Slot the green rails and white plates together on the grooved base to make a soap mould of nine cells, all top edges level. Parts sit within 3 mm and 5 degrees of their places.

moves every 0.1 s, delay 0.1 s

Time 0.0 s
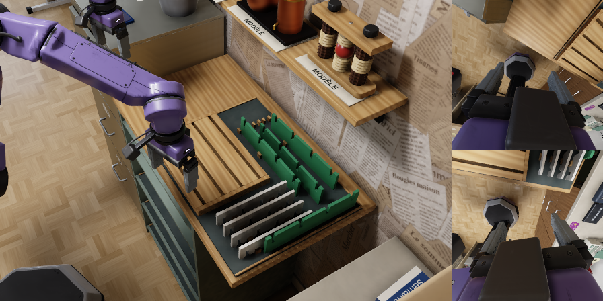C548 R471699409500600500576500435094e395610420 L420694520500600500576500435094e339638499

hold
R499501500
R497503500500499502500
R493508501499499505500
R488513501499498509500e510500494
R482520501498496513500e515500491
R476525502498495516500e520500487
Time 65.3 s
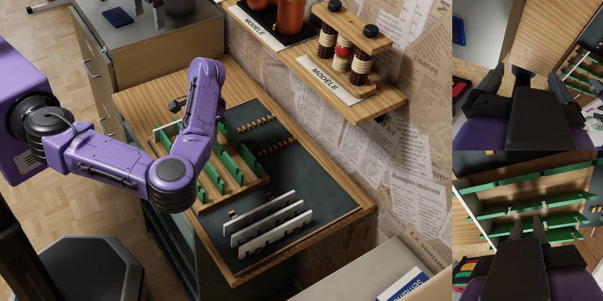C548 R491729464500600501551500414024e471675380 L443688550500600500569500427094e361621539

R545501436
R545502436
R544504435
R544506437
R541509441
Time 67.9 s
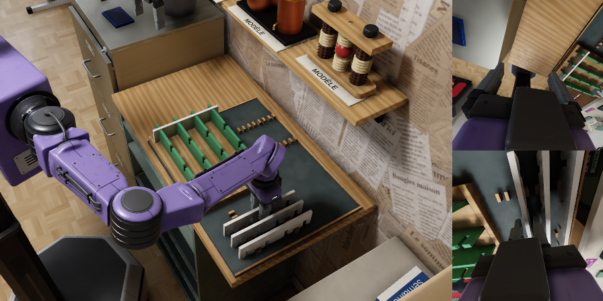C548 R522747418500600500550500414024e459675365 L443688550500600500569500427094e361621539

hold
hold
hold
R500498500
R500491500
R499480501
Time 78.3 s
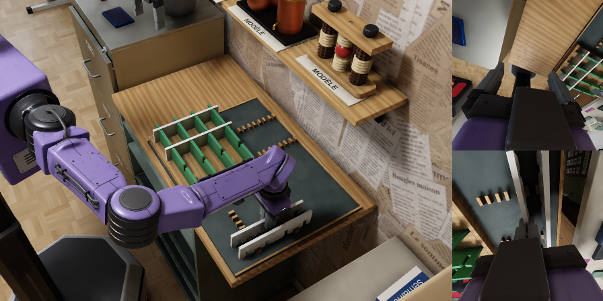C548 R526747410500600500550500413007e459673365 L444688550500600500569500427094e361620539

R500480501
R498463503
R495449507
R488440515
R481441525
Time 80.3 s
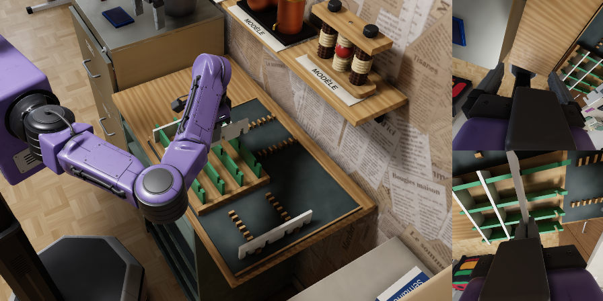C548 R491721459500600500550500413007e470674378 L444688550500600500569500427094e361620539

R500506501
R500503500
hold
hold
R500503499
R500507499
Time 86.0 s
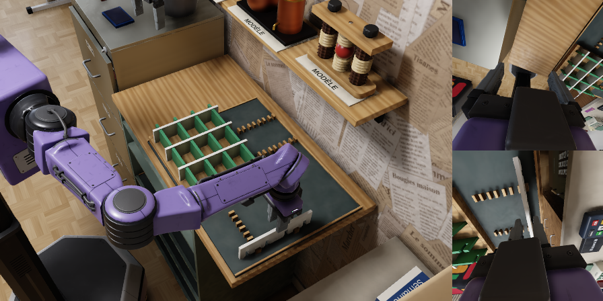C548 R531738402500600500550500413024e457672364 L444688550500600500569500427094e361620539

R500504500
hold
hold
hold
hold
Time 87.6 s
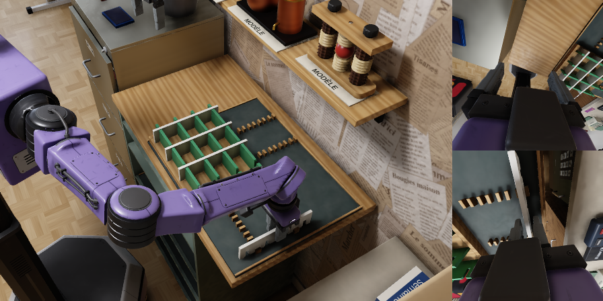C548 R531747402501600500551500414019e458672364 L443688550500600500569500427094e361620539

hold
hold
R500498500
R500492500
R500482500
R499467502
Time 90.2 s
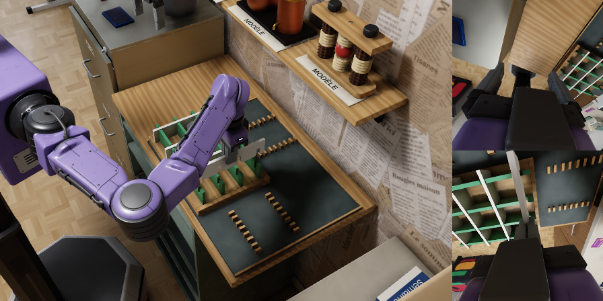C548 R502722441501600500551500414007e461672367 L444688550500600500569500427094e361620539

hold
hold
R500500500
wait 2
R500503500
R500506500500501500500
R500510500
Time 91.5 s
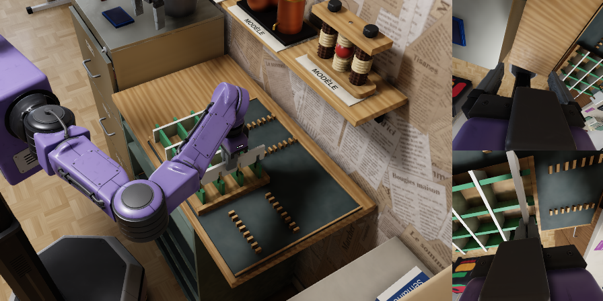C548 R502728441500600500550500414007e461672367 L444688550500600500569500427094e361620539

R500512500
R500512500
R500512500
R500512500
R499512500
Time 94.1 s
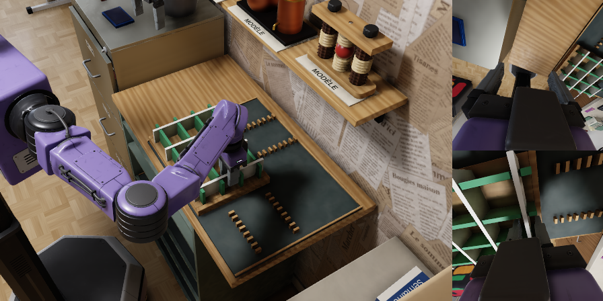C548 R502738441501600500550500414030e461673367 L443688550500600500569500427094e361620539

R491448498
R482444495
R475447493
R471454492
R471463492
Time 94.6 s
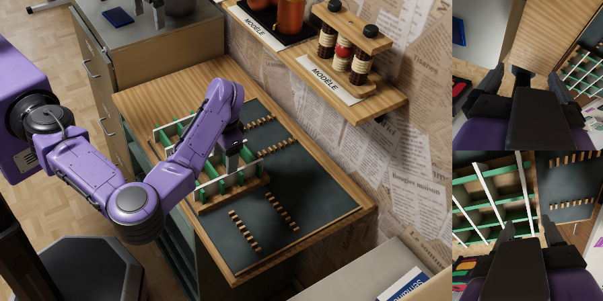C548 R497719439500600501550500413060e458671364 L444688550500600500569500427094e361620539

R474472493
R480480494
R486487496
R492493498
hold
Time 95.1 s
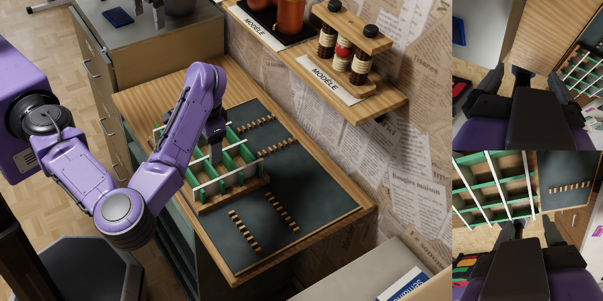C548 R488709437500600500550500413060e455671361 L443688550500600500569500427094e361620539

R498499500
hold
hold
hold
hold
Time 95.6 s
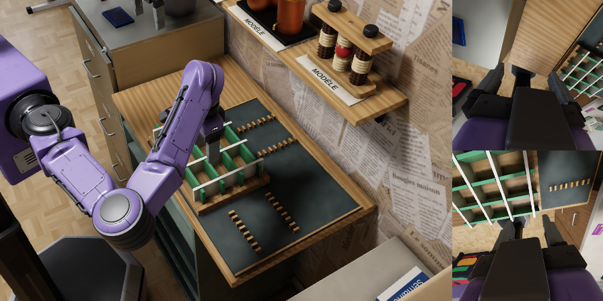C548 R487709437500600500550500414060e455671361 L444688550500600500569500427094e361620539

hold
hold
hold
hold
hold
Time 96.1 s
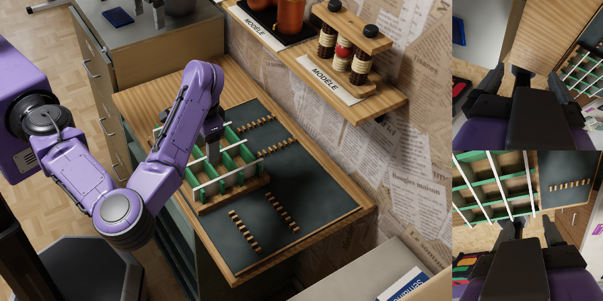C548 R487709437500600500550500414060e455671361 L444688550500600500569500427094e361620539

done
